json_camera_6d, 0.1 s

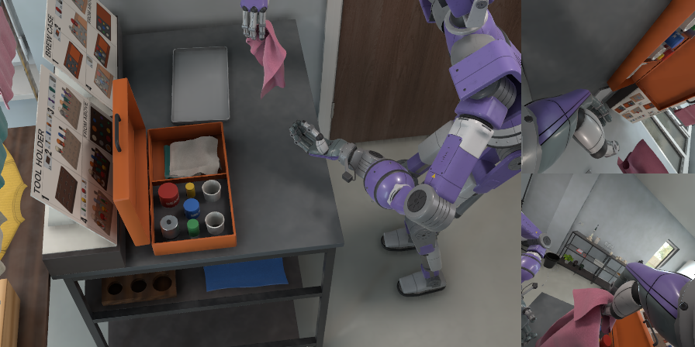R -4 -349 1820, 0 83 56, -6 56 -83, 0, tips 15 37 126, 22 50 126, 2 48 126, -13 47 122. L 108 -128 2011, -67 -70 -26, 51 -18 -84, 37, tips 15 -21 124, 21 -73 125, 4 -73 125, -12 -74 122. Base. Camera 2507, -2 -58 -81
{"right": {"position": [-0.004, -0.349, 1.820], "rotation": [0.998, 0.035, -0.044, -0.056, 0.561, -0.826], "gripper": 0.000, "thumb": [0.015, 0.037, 0.126], "index": [0.022, 0.050, 0.126], "middle": [0.002, 0.048, 0.126], "ring": [-0.013, 0.047, 0.122]}, "left": {"position": [0.108, -0.128, 2.011], "rotation": [-0.541, 0.693, -0.476, 0.511, -0.179, -0.841], "gripper": 0.037, "thumb": [0.015, -0.021, 0.124], "index": [0.021, -0.073, 0.125], "middle": [0.004, -0.073, 0.125], "ring": [-0.012, -0.074, 0.122]}, "base": [0.000, 0.000, 0.000]}

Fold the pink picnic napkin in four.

{"right": {"position": [-0.004, -0.358, 1.806], "rotation": [0.998, 0.035, -0.043, -0.055, 0.561, -0.826], "gripper": 0.000, "thumb": [0.019, 0.070, 0.111], "index": [0.019, 0.032, 0.117], "middle": [0.005, 0.039, 0.121], "ring": [-0.013, 0.048, 0.122]}, "left": {"position": [0.088, -0.138, 2.004], "rotation": [-0.592, 0.658, -0.466, 0.556, -0.085, -0.827], "gripper": 0.034, "thumb": [0.015, -0.025, 0.124], "index": [0.021, -0.071, 0.125], "middle": [0.004, -0.073, 0.125], "ring": [-0.012, -0.074, 0.122]}, "base": [0.000, 0.000, 0.000]}
